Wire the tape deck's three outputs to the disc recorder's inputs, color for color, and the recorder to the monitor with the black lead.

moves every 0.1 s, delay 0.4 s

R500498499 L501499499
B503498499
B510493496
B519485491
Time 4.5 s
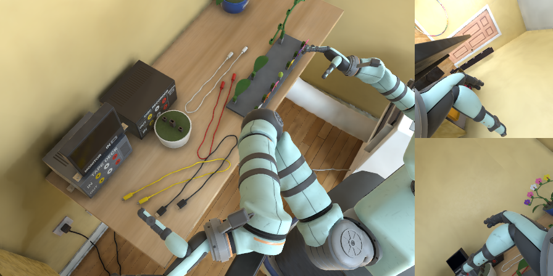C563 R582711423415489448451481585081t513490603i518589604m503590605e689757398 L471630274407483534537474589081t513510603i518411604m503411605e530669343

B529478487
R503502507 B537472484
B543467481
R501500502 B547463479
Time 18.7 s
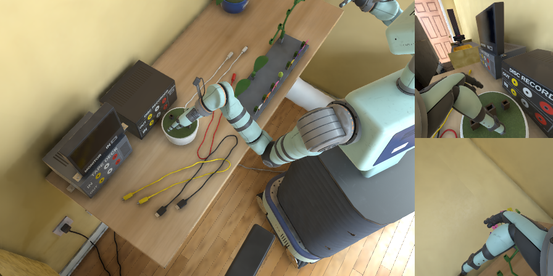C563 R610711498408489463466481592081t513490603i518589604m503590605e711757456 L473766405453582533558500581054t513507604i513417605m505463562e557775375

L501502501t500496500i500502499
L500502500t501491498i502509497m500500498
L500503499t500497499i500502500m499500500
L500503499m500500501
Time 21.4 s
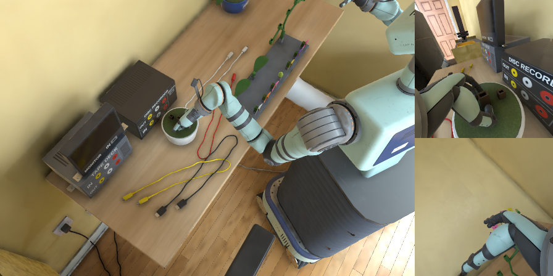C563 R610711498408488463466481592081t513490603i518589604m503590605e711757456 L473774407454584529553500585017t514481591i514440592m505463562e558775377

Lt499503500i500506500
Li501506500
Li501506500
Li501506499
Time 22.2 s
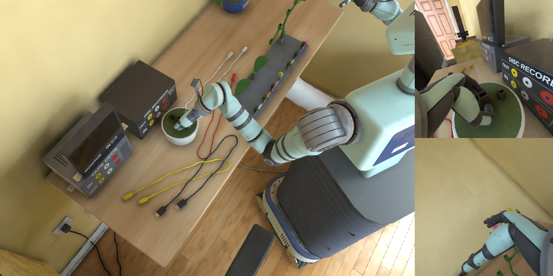C563 R610711498408488463466481592081t513490603i518589604m503590605e711757456 L473774407454584529553500585009t514480591i516454593m505463562e558775377

Lt502487494i503513491m500500497
Lt501492496i502510493m500500497
Lt501494497i502509494
L500498499t501494496m500500497
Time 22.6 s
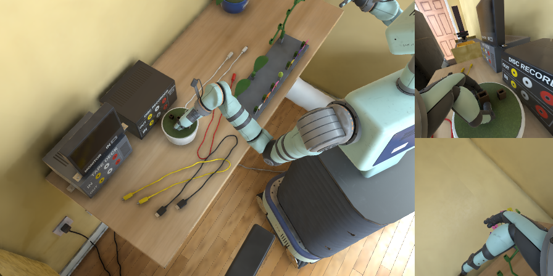C563 R610711498408488463466481592081t513490603i518589604m503590605e711757456 L473774407454584529553500585004t514476590i516455592m505463561e558775377

L500497499
L500495499
L500492499t501492495i503511492m500500498
L501489499t501490494i503513490m500500498
L503487499t502487492i504515488
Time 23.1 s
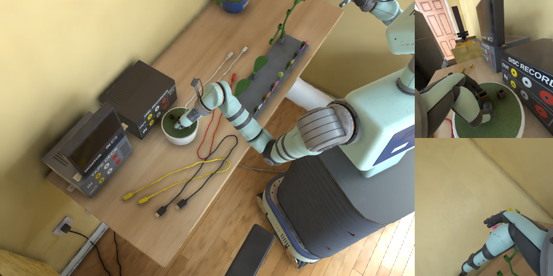C563 R610711498408488463466481592081t513490603i518589604m503590605e711757456 L473774408454584529553500585004t514475591i515454592m505463556e558775377

L504487499t502486491i504517486m500499498
L504486499t503484490i505518485
L503489499t503483489i505519484
L502493499t503481488i505522482
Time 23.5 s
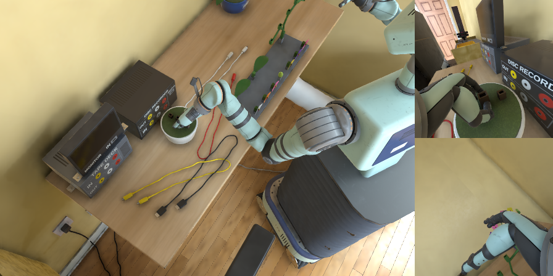C563 R610711498408489463466481592081t513490603i518589604m503590605e711757456 L473772408454584529553500585003t514475591i515454592m505463554e558775378

Lt504479487
hold
hold
hold
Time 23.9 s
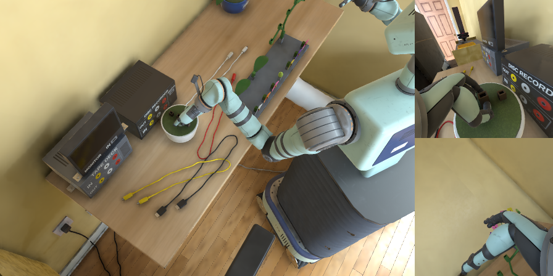C563 R610711498408489463466481592081t513490603i518589604m503590605e711757456 L473769408454584529553500585004t513474591i515454593m505462553e558774380

hold
L503495499
hold
hold
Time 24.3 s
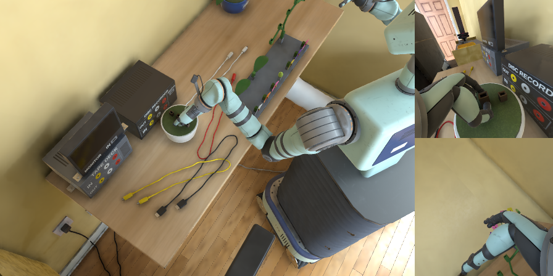C563 R610711498408489463466481592081t513490603i518589604m503590605e711757456 L473769408454584529553500585003t513474592i516455594m505462553e558774380

hold
L504494501500499500500
L506493505500498500500
L509492511500498500500
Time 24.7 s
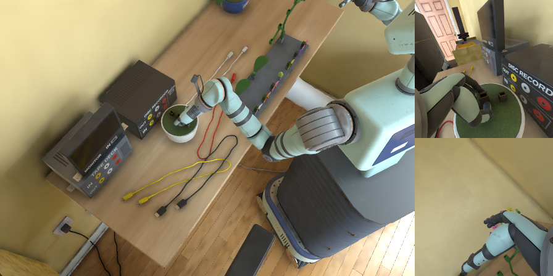C563 R610711498408489463466481592081t513490603i518589604m503590605e711757456 L474769408454584529553500585003t513474592i516455594m505462553e558774380

L512491517500497500500i505522480e503496515
L516491523500496500500
L519491528500496500500
L522492532500496500500e506493520
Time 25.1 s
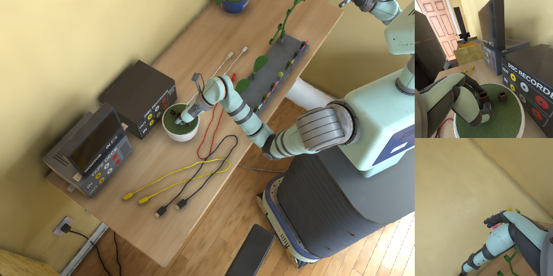C563 R610711498408489463466481592081t513490603i518589604m503590605e711757456 L475768409453584528551500586003t513474592i516455594m505462553e559774382

L524493535501497500500e500494514
L524494536e499494513
L523495536e499492515
L520495537500501499500e499491517
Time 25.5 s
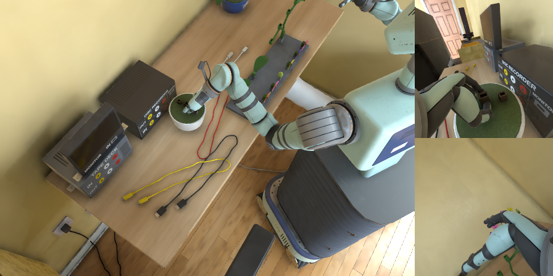C563 R610711498408489463466481592081t513490603i518589604m503590605e711757456 L482766421452584525546501589003t513474592i516455594m505462553e562772390

L516495537500503499500e498490518
L508496536500505499500e496488519
L498496535501505500500
L488496535501506500500
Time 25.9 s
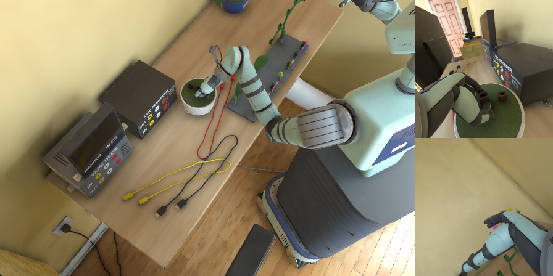C563 R610711498408489463466481592081t513490603i518589604m503590605e711757456 L491766437451584524544500590003t513474592i516455594m505462553e562769395

L481497534501507500500
L478497533501508499500
L478497531501507499500
L479498527501506500500e474478511
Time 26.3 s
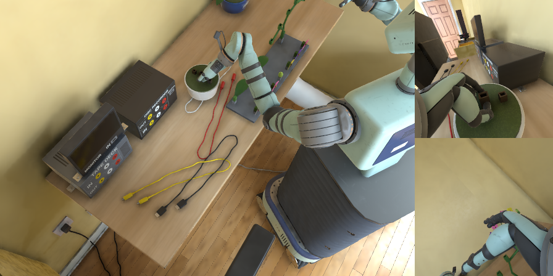C563 R610711498408488463466481592081t513490603i518589604m503590605e711757456 L493766454453584527550501587003t513474592i516455594m505462553e560764403

L482499523501506500500
L485501518501505500500
L488503513501505500500
L492503508
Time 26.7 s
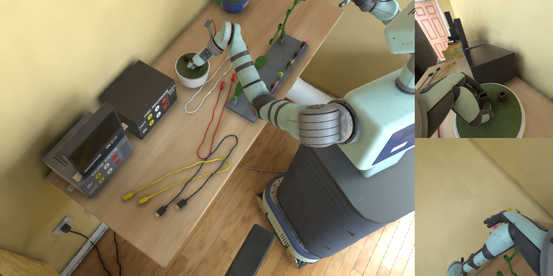C563 R610711498408489463466481592081t513490603i518589604m503590605e712757456 L483768469456584531558500581003t513474592i516455594m505462553e550755411

L495502504501502500500
L498501501
L500499499
L501498498
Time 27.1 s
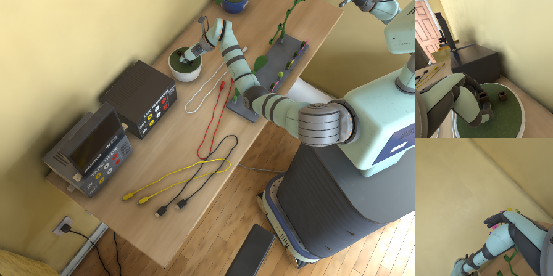C563 R610711498408489463466481592081t513490603i518589604m503590605e712757456 L476771478458584534564500577003t513474592i516455594m505462553e542748414

L502499498
hold
hold
hold
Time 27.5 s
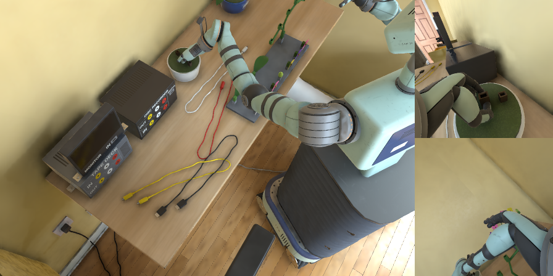C563 R610711498408489463466481592081t513490603i518589604m503590605e712757456 L475773479458584535564500577003t513474592i516455594m505462553e541746414

L500500499t503488494i503513491
L499499498t499500500i500501500
Lt500501500i500499500
Lt500502499i500498500
Lt500502499i500498500
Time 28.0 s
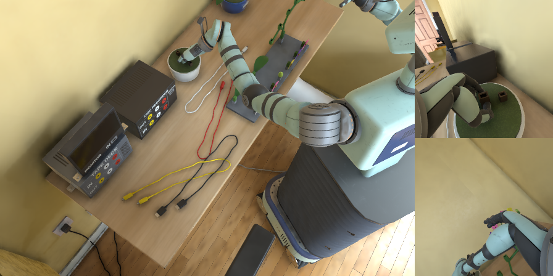C563 R610711498408488463466481592081t513490603i518589604m503590605e711757456 L476773479458584535564500576003t513474592i516455594m505462553e541746414

L500498499t501503500i500497500
L501495498t501507500i499490499m500501504
L502490498t500510499i498486498m500500505
L503485497t500506499m500500505
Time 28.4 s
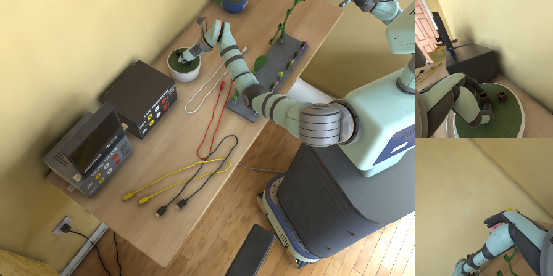C563 R610711498408488463466481592081t513490603i518589604m503590605e711757456 L475773479458584535564500576006t513477592i515453594m505462552e541746414

L506479495t500500499i499494499m500500505
L510475492m500500504
L512473491t501497500m500501504
L511477492
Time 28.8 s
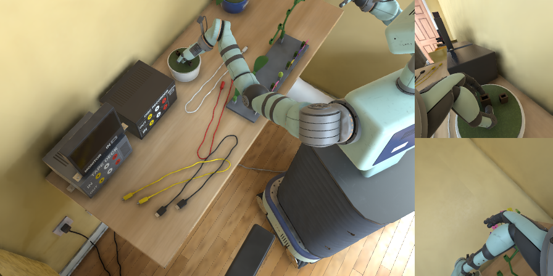C563 R610711498408488463466481592081t513490603i518589604m503590605e711757456 L476771479458584535564500576019t513485591i514442593m505463556e541746414

L508484494e502501500
L504491496
hold
hold
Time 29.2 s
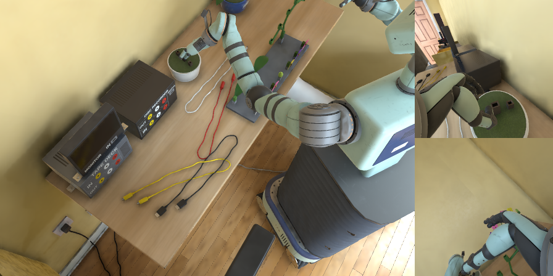C563 R610711498408488463466481592081t513490603i518589604m503590605e711757456 L480760476459584536565500576019t513483591i514439592m505463561e544748415

hold
hold
hold
hold
L499499499
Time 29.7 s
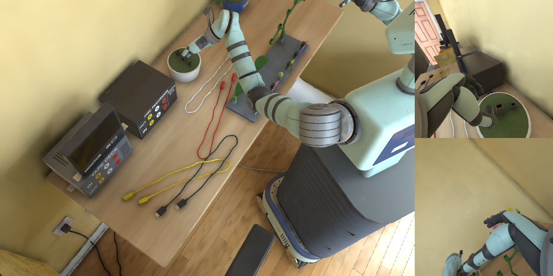C563 R610711498408488463466481592081t513490603i518589604m503590605e711757456 L482757475458584535564500576018t514482591i514439592m505464562e545749415

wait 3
L499497492500499500500
L496496485500498501500
L493494475501495501500
L490492465501493501500
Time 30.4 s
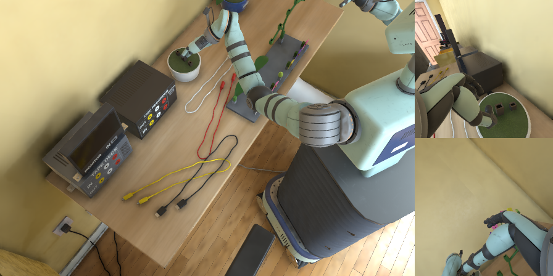C563 R610711498408488463466481592081t513490603i518589604m503590605e711757456 L481757475458584535564500576018t514482591i514439592m505464562e545749415

L487490458500492501500
L485490452500490501500
L485491449501489501500e494510484
L485493449501489501500e493509482
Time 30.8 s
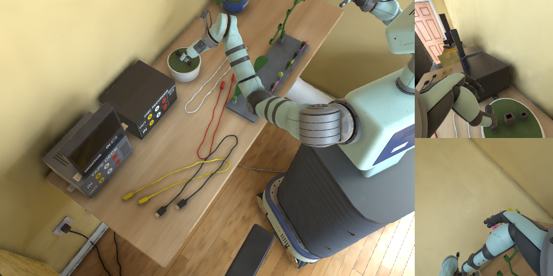C563 R610711498408488463466481592081t513490603i518589604m503590605e711757456 L479756467456583534560500580018t514482591i514439592m505464562e545751412

L484497449500489501500e493509482
L484499449500489502500e496509484
L484501449500489502500e498509485
L484503449500489501500e498507486
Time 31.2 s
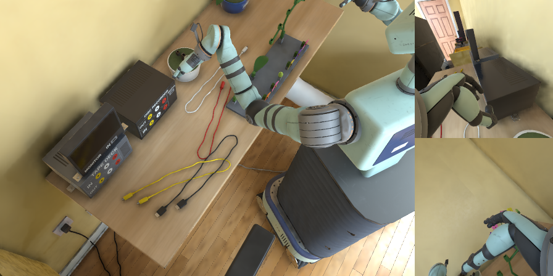C563 R610711498408488463466481592081t513490603i518589604m503590605e711757456 L472752446450582528548499588018t514482591i514439592m505464562e544756405

L484505449500489501500e498507486
L484507450500489502500e495507482
L484509451499489502500e493507478
L484510450500489501500e492506477
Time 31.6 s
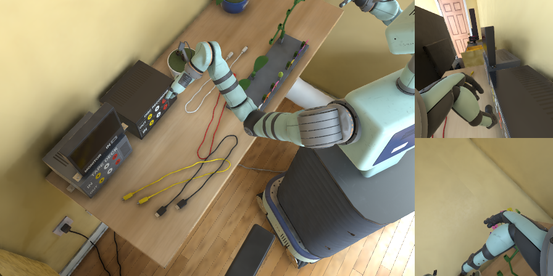C563 R610711498408488463466481592081t513490603i518589604m503590605e711757456 L464753423445581520534499594018t514482591i514439592m505464562e542761398

L485512450500489501500e492505476
L485512451500490502500
L485514452500490502500
L485516452500490501500
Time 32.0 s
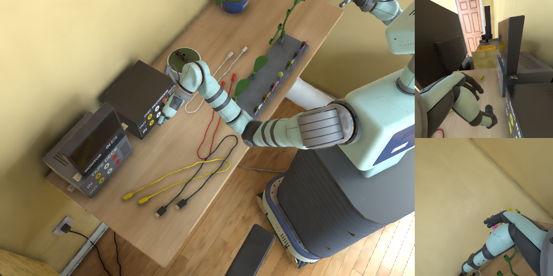C563 R610711498408488463466481592081t513490603i518589604m503590605e711757456 L457757401441580511518500598018t514482591i514439592m505464562e540764389

L486518454499490501500
L486521455499490502500e493501473
L486523455500491502500e493499472
L487523456500491501500e493498476
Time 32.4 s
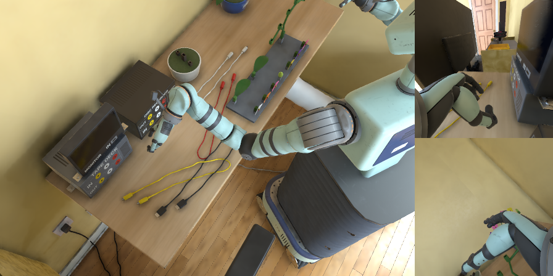C563 R610711498408489463466481592081t513490603i518589604m503590605e711757456 L449763379438579502502500600018t514482591i514439592m505464562e537766379

L489520460500492501500
L490516467500493501500
L493511477500495501500e496497497
L497507485500497501500e498498501
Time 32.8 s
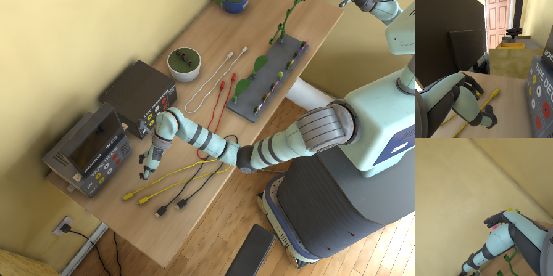C563 R610711498408489463466481592081t513490603i518589604m503590605e711757456 L442774359437577492487500599018t514482591i514439592m505464562e534767367

L499502493
hold
hold
hold
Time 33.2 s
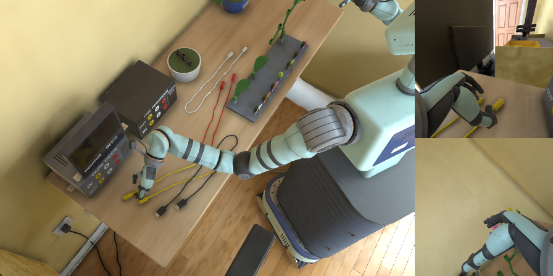C563 R610711498408489463466481592081t513490603i518589604m503590605e711757456 L438781346437577486478500598018t514482591i514439592m505464562e531765361

hold
hold
L502498500
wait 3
L497504499500499500500
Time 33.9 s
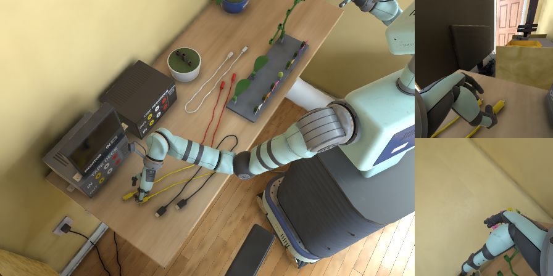C563 R610711498408489463466481592081t513490603i518589604m503590605e711757456 L437781345437576486477500597018t514482591i514439592m505464562e531765361

L493510497
L489515496500498500500
L487518495500498500500
L491515496500498500500
L496511497
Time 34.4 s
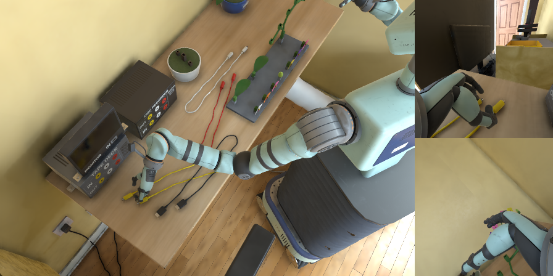C563 R610711498408489463466481592081t513490603i518589604m503590605e711757456 L437782345437576485477500597018t514482591i514439592m505464562e531765361

L498507498e498498504
L499504499e499500506
hold
hold
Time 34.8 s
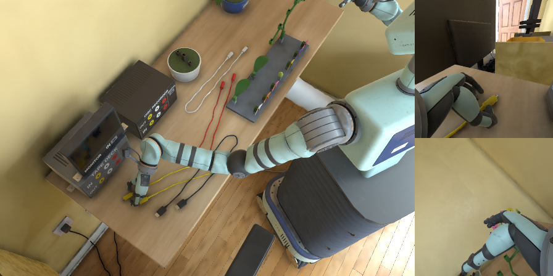C563 R610711498408489463466481592081t513490603i518589604m503590605e711757456 L432790344438577483474500596018t514482591i514439592m505464562e526761361

hold
hold
Lt500498500i500503500
Lt500496500i500505500
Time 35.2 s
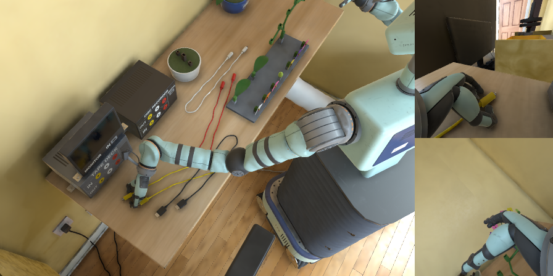C563 R610711498408488463466481592081t513490603i518589604m503590605e711757456 L431793343438577483474500596018t514482591i514439592m505464562e525761362

hold
Lt500496500i501505500
L501499499i501505500
Li501505500
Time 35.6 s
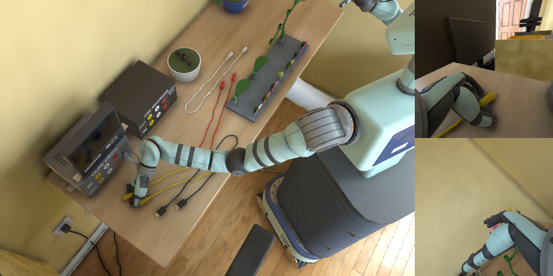C563 R610711498408489463466481592081t513490603i518589604m503590605e711757456 L431793343438577483474500596017t514482591i514440592m505464562e525761362

Lt500498500i501505500
Lt500497500i500505500
Lt500496500i500505500
Lt500498500
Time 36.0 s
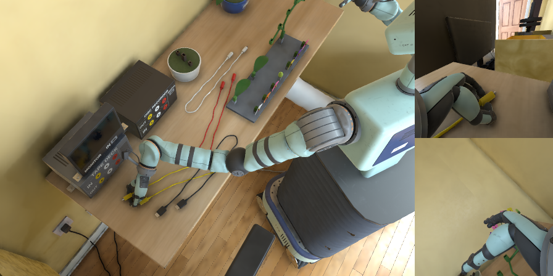C563 R610711498408489463466481592081t513490603i518589604m503590605e711757456 L431793343438577483474500596010t515478591i515446592m505464562e525761362

Lt500498498i501503498
Lt500495497i501506496m500500498
Lt500496498i501504497m500500497
L501496500t500496499i501504498
